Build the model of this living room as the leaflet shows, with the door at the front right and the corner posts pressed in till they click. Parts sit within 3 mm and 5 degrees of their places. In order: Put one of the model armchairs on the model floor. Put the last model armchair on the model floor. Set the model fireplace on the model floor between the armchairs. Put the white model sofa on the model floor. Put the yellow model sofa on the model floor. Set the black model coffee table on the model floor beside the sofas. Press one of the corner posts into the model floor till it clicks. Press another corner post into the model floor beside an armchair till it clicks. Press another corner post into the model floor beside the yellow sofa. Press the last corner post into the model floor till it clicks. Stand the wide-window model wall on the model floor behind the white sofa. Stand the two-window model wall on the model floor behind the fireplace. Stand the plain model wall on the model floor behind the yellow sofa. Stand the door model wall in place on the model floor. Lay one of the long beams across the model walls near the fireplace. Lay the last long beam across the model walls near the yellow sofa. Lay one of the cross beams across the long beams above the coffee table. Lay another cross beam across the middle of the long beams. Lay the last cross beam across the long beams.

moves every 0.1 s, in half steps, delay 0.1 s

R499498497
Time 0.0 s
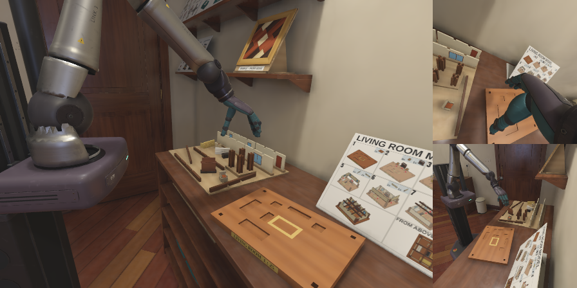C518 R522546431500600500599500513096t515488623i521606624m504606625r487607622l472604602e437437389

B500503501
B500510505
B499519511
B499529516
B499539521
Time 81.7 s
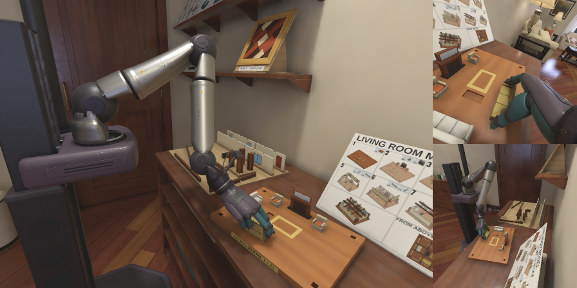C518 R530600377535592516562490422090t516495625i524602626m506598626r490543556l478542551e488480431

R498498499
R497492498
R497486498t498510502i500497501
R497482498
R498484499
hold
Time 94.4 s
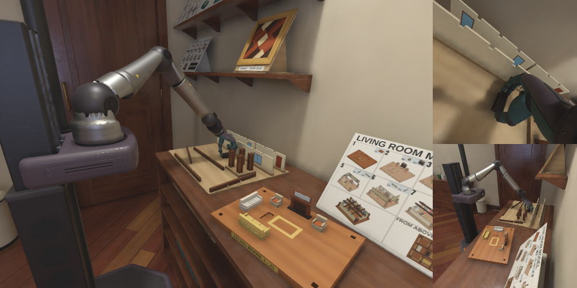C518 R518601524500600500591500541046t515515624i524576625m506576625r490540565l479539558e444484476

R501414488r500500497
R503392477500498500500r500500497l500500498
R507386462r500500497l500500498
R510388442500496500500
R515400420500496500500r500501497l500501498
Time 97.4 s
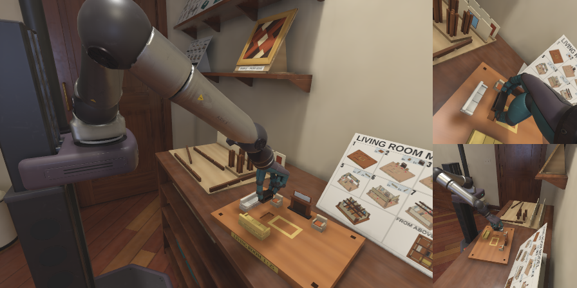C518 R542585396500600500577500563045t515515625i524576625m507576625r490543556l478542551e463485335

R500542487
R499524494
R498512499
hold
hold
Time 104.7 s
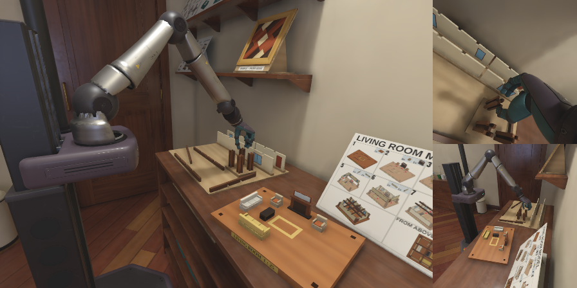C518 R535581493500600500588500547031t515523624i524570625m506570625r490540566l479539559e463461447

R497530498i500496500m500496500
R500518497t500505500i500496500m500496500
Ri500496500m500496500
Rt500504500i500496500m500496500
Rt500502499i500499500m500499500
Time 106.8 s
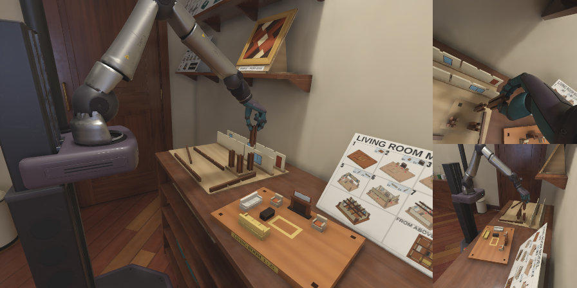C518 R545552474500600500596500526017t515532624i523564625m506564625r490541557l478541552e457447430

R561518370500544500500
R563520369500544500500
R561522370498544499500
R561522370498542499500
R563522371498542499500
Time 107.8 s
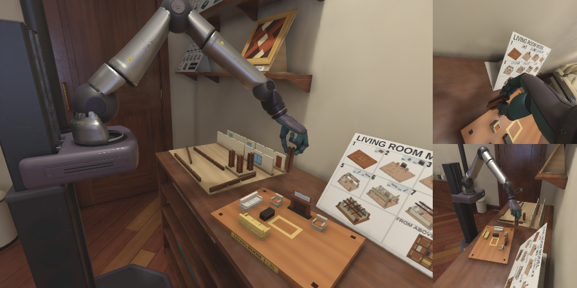C518 R570560424500600500595500468017t515532624i523564625m506564625r490542556l478541551e471456428

R561522370498542499500e562556470
R560522372501542498500
R562522373501542498500
R559524376500542500500
R558526380498538499500
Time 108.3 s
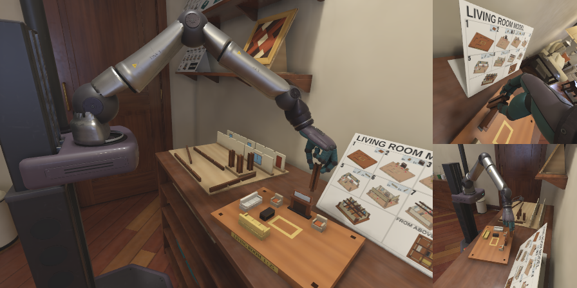C518 R583565399500600500582500443017t515532624i523564625m506564625r490542556l478541551e483467422

R556528386498536499500
R556534394498530499500
R553540404500524500500
R545548423
R534550443t500512497m500493497r500501500
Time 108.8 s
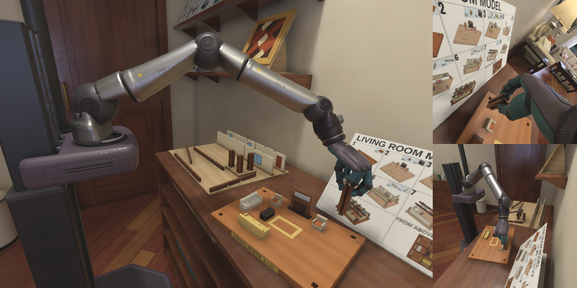C518 R595571377500600500566500425017t515532624i523564625m506564625r490542556l478541551e495483413

R522544466
R511532483500502497500
R502520494
hold
hold
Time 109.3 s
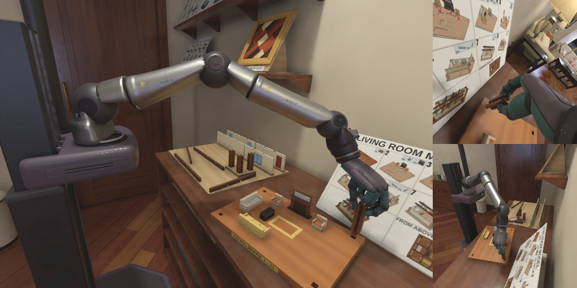C518 R600580369500600500563500423017t515532624i523563625m507564625r490543556l478541551e499494407

hold
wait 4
R498496503
hold
Rt502513496i500494498
hold
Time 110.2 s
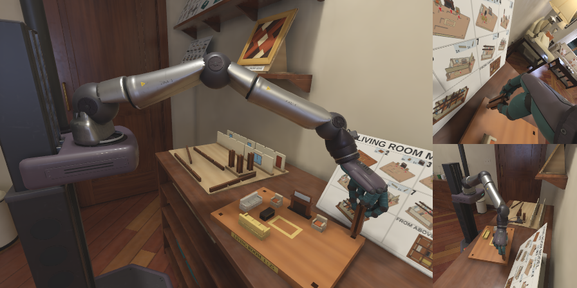C518 R600580370500600500563499423017t515532624i523563625m507564625r490543556l478541551e499494407

hold
R497498500
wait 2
R496500499500504500500
R494502501502506501500
R494506501502506501500
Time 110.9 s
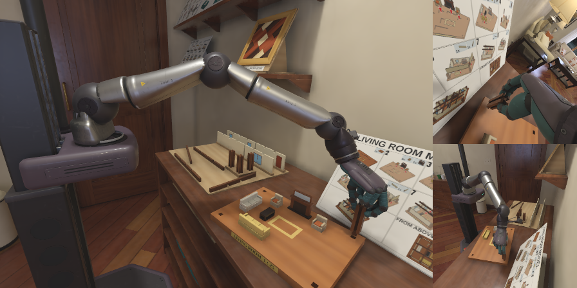C518 R599580370500600500563500422017t516532624i524563625m507564625r490543556l478541551e499494408

R496510499
R496514499500502500500
R497514498
R497514500
R497510500
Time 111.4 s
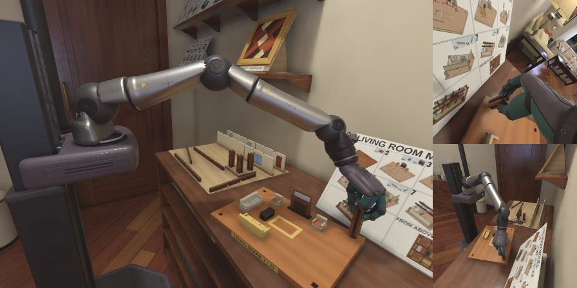C518 R599582370500600500561500421017t516532624i524563625m507564625r490543556l478541551e500496408

R497506500
hold
hold
hold
R498504499t502517495i499493498m499491497
R498508499t503527489i498487496m499487494l500500501
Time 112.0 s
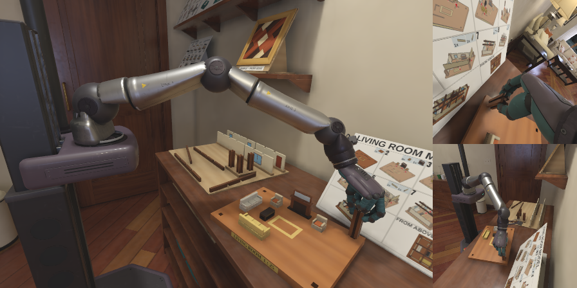C518 R599584370500600500561500421017t516532624i524563625m507564625r490543556l478541551e500497408

R500512500t504531487i497485495m499484493
R499512502t503532486i497484494
R499514502
R497516500500502500500m499484493l500500499
R497520500
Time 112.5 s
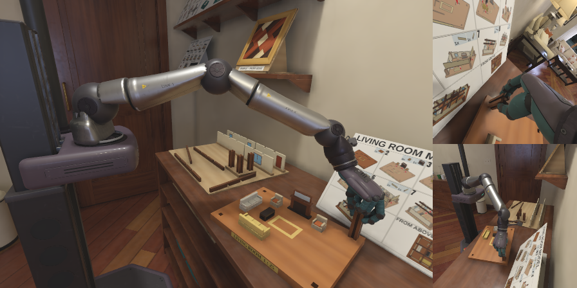C518 R599586370500600500561500421015t516533624i523563625m507563625r490543556l478541551e500499408

R496524499
hold
hold
hold
hold
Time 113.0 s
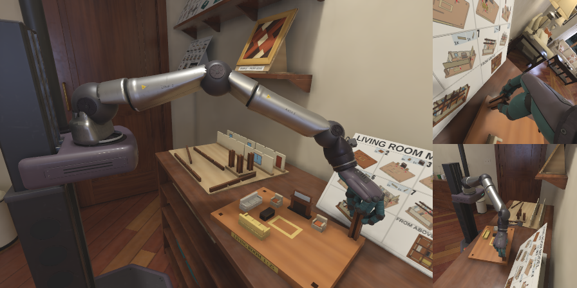C518 R600586370501600500560499420014t515533624i523562625m507563624r490543556l478541551e501500408

R497510500
R497502500500500500500t503525490i499489496m499489495
R497500500t501509498i500496499m500496499
R497498500t500499500i500501500m500501500
Rt500497500i500503500m500503500
R497496500t500496500i500505500m500505500
R498484499t500492499i500508500m500507500r500498503l501499503
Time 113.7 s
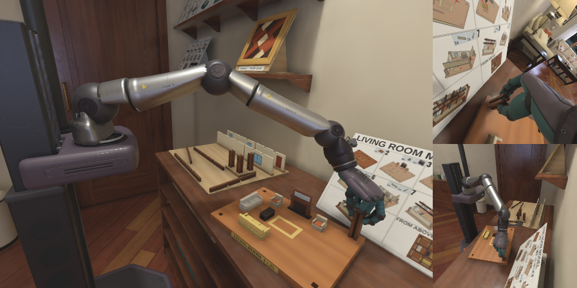C518 R599586370501600500560500420019t515530625i523564625m507565625r490543556l478541551e500499408

R497466500t500493500i500505501m500504501r500499503
R496442505500498500500t500496500r500498507l501498506
R492424514500496500500r500500504l500499503
R480430535500488500500r500500504
R467452558500478500500r500500502l500500502
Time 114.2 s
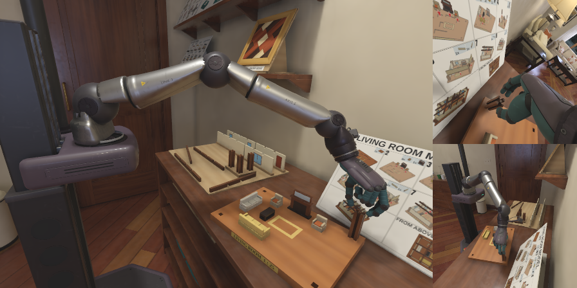C518 R599578371501600500561499421032t515523624i523571626m506570626r490541562l478539556e499494408

R451474589500466500500r500500502
R441490611500458500500r500500502
R433496628500454500500r500499501l501500502
R429500632500450500500r500499501
R428500634500450500500r500499501
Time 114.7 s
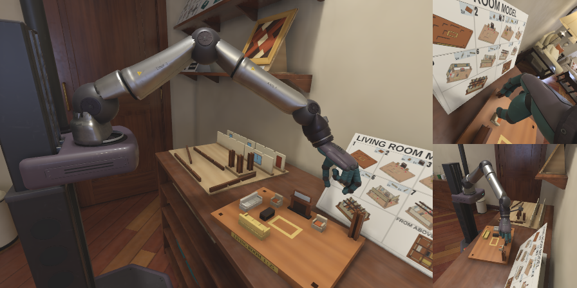C518 R589573389501600500579499438032t515523624i523570626m506570626r490541565l479539559e491478417

R428500634500450500500
R429500635500450500500
R429500635502450501500
R429500635500448503500
R428500634502448501500
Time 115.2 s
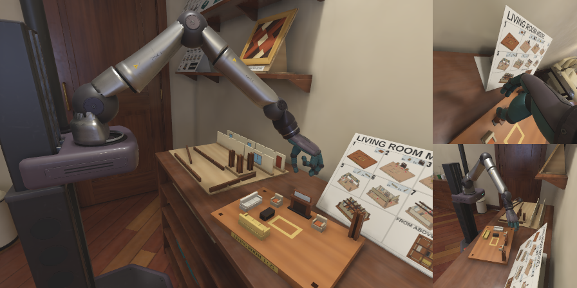C518 R576574416501600500595499468032t515523624i523570626m506570626r490540566l479539559e481466425

R428500634500448500500
R428500634500450500500
R431500634500450500500
R431500634500450500500
R431500634502450501500
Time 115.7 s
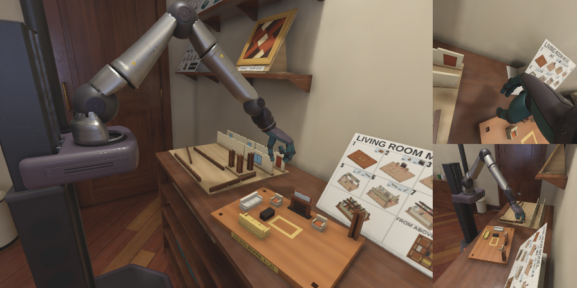C518 R562574443501600500600499503032t515523624i523570626m506570626r490540566l479539559e473459429

R429500632502450501500
R431500629502450501500
R434502623500452500500
R442502607500458500500
R451506589500466500500
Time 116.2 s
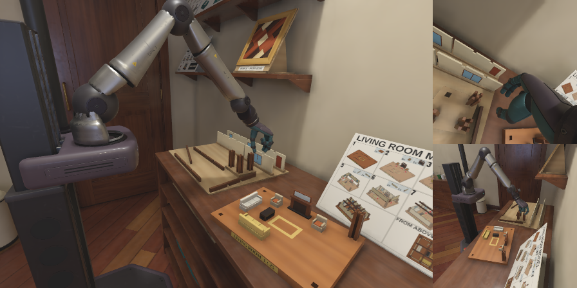C518 R548574468500600500593500536032t515523624i523570626m506570626r490540566l479539559e470457431

R467512558502478501500
R482516532
R493514512
R498510503
R497504500
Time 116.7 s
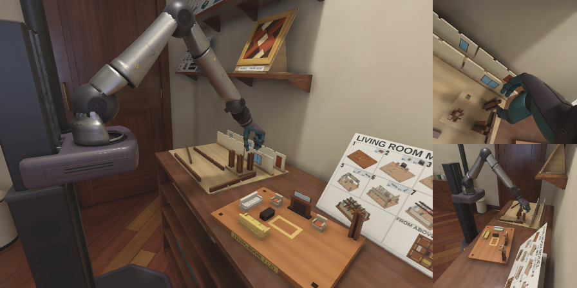C518 R543577478500600500588500547032t515523624i523570626m506570626r490540566l479539559e471458432

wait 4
R500498497
R501498496
hold
hold
hold
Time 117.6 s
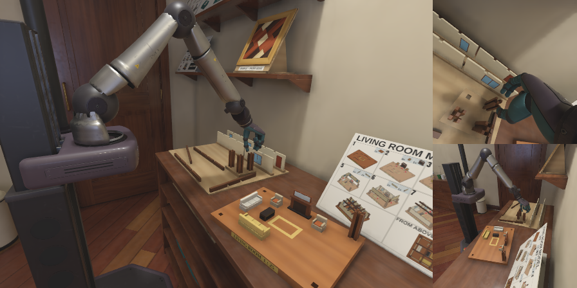C518 R543577478500600500588500547032t515523624i523570626m506570626r490540566l479539559e471459432

R500510497
R498520499500498500500
R498534499
R498542499t500505500i500494500m500494500
R498540499
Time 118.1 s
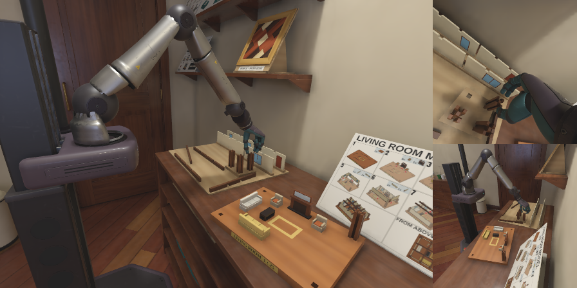C518 R543581478500600500588500548032t515523624i523570626m506570626r490540566l479539559e472460433

R498532496t500505500i500494500m500494500
R498520496t500504500i500494500m500494500
Rt500504500i500494500m500494500
Rt500499500i500494500m500499500
Rt500504499i500498499m500498499
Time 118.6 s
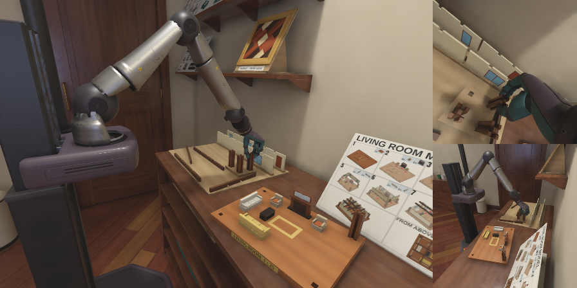C518 R543586478500600500588500548018t515528625i524561626m507562626r490540566l479539559e474464436

Rt501510497i499497498m499496497r500500498l500500499
R500498497t502516496i499495498m499494497r500500497l500500497
R498488499t501516496i499493498m499493497l501500497
R498476499r500500497
R498466499t501514496r500500497l501501498
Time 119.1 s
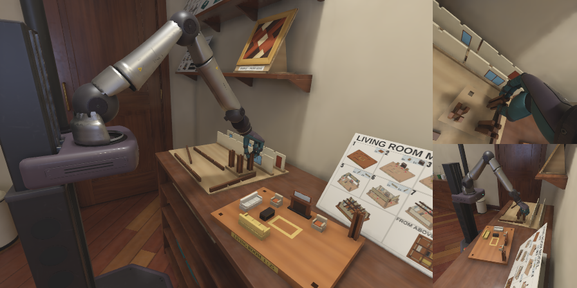C518 R543585478500600500588500548016t515530624i524561626m506561625r490540563l479539557e474464436

R499464494l500500498
R502470481500498500500r500500497l500500498
R505478461500496500500l500500498
R509482431500492500500m500493497r500501497l500501498
R513482403500488500500
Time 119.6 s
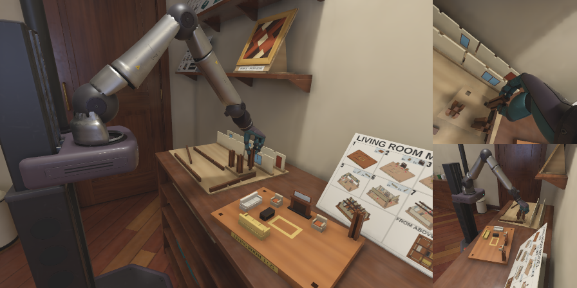C518 R544580475500600500587500549016t515530624i524561626m506561625r491540559l479540554e473460431

R513482383500486500500
R516480373501486498500r499501498l500501498
R516480370501484498500
R517484371500484500500e516524309
R516490376500486500500i499492497r500502499e507538310
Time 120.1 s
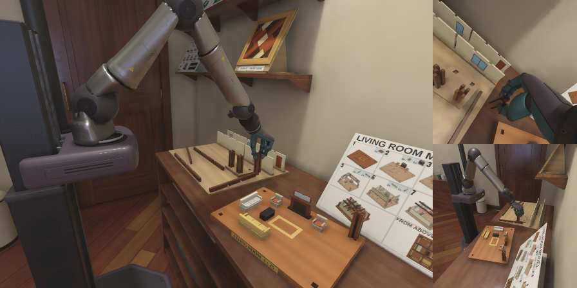C518 R547577452500600500582500557016t515530624i524561626m506561625r490541556l478541551e479458404

R516494383500486500500e500548322
R514504399501490498500
R510514419503492500500
R507520449
R503520474
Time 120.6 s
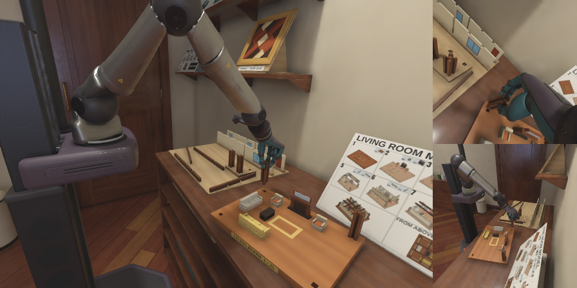C518 R550578432500600500577500563016t515529624i524560625m506561625r490543556l478541551e479466372

R499514492500498500500
R497510498
hold
hold
hold
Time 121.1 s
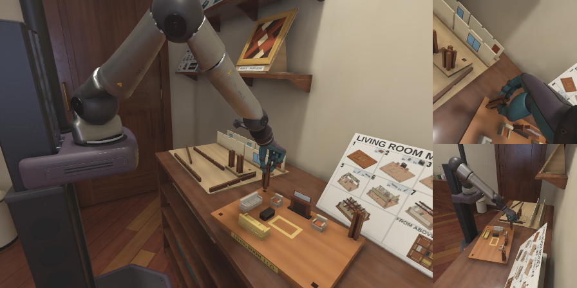C518 R550580430500600500577500564016t515529624i524560625m506561625r490543556l478541551e480469368

hold
hold
hold
R497498500
R496498502
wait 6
R502500501497504500500
R503502502494508501500
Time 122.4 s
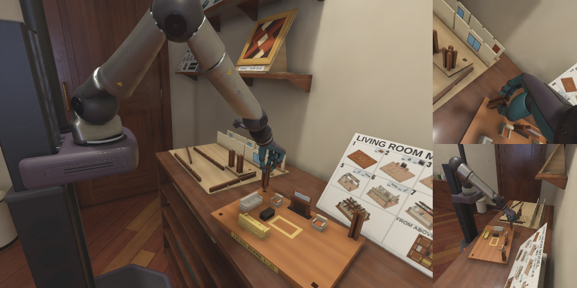C518 R550580430500600500577500564016t515529624i524560625m506561625r490543556l478541551e480469368

R503506502494508501500
R502510501
R498512499
R498514499
R498514499
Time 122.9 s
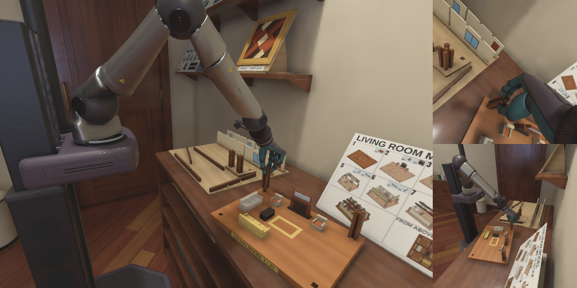C518 R551582430499600498579502561016t515529624i524560625m506561625r490543556l478541551e481467374

R497512500
R497508500
hold
hold
hold
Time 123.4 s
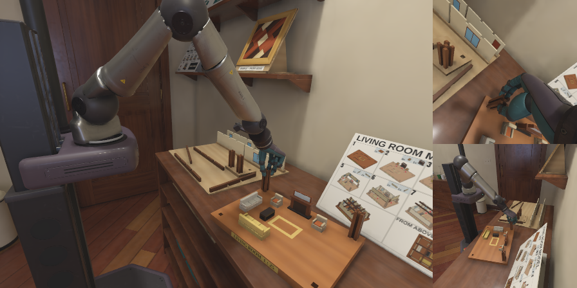C518 R550584430499600497579502561016t515529624i524560625m506561625r490543556l478541551e482468375

hold
R497502500t502523492i497488496m500490496r500500501l500500501
R497506500t503532486i497484493m499485493
R497512500t504532486i497483493
R498514499t504532486i497482493m499484493r500500499
R498514499l500500499
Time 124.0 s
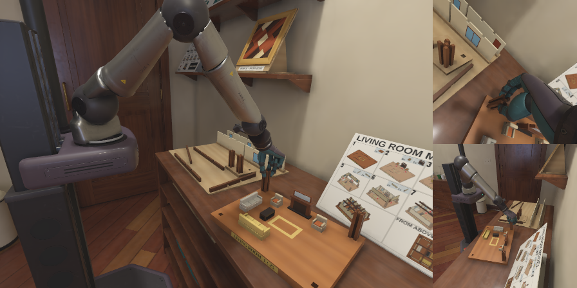C518 R550586430499600497579502561015t514531624i524560625m506561625r490543557l478541552e483468376

R498516499t504529488i498484494m500485494
R498520499t504532486i498482493m499484493
R497522498
hold
Ri497483494m499483492
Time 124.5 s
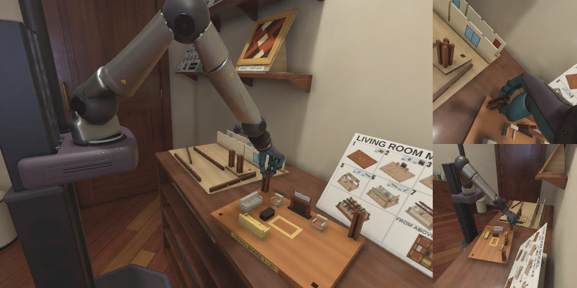C518 R551586431500600498579501561014t514531624i524560625m506561625r490543556l478541551e484469377

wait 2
R498508499
R497500500500500500500t503525491i497488496m500488495
R498498499t501509498i499496499m500496499
Rt500499500i500501500m500501500
Rt500497500i501503500m499503500
